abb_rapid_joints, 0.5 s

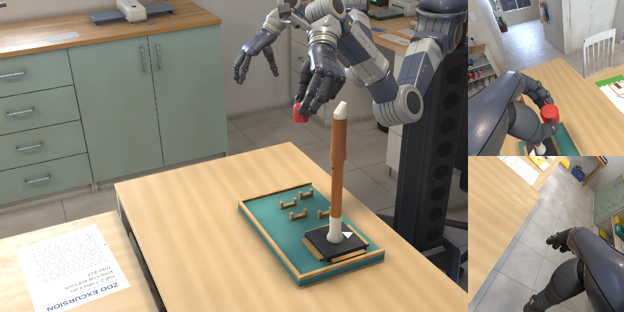R joints -63 66 53 108 -55 -97 -23, 488 -77 1012, 0 0 -100, 100 0 0, 96, tips 15 -12 123, 21 106 124, 4 106 125, -13 107 122, -28 104 102. L joints 32 72 -27 78 -9 -105 75, 617 447 1135, 50 11 -86, -8 -98 -18, 23, tips 15 -26 125, 23 -65 125, 6 -64 126, -10 -42 56, -22 -42 51. Torso joints 535. Base. Camera 1114 1376 1585, -30 -83 -47, -93 37 -5
T_ROB_R: MoveAbsJ [-63.2,65.9,53.1,108.0,-55.4,-96.9,-23.0], vmax, fine, tool0;
T_ROB_R: g_MoveTo 96.0;
T_ROB_R: Set_thumb [15.0,-12.0,123.1];
T_ROB_R: Set_index [21.1,105.6,124.2];
T_ROB_R: Set_middle [3.9,106.3,125.3];
T_ROB_R: Set_ring [-12.5,106.7,121.6];
T_ROB_R: Set_little [-28.1,104.4,102.2];
T_ROB_L: MoveAbsJ [31.9,72.4,-27.3,78.2,-9.0,-104.7,74.8], vmax, fine, tool0;
T_ROB_L: g_MoveTo 23.3;
T_ROB_L: Set_thumb [15.2,-26.2,124.6];
T_ROB_L: Set_index [23.3,-64.7,125.3];
T_ROB_L: Set_middle [6.2,-64.3,125.5];
T_ROB_L: Set_ring [-10.0,-42.4,56.1];
T_ROB_L: Set_little [-22.0,-42.1,51.1];
Set_torso [534.9];
Set_base [0.0,0.0,0.0];

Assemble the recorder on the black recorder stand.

T_ROB_R: MoveAbsJ [-63.1,66.1,53.0,107.9,-55.5,-97.0,-23.0], vmax, fine, tool0;
T_ROB_L: MoveAbsJ [38.2,85.4,-16.5,70.5,1.9,-110.5,60.9], vmax, fine, tool0;
T_ROB_L: g_MoveTo 8.5;
T_ROB_L: Set_thumb [16.3,-44.1,120.1];
T_ROB_L: Set_index [22.8,-55.7,122.5];
T_ROB_L: Set_middle [5.4,-54.2,121.3];
T_ROB_L: Set_ring [-10.2,-42.6,56.0];
T_ROB_L: Set_little [-21.6,-42.1,50.9];
Set_torso [533.4];
Set_base [0.0,0.1,0.0];
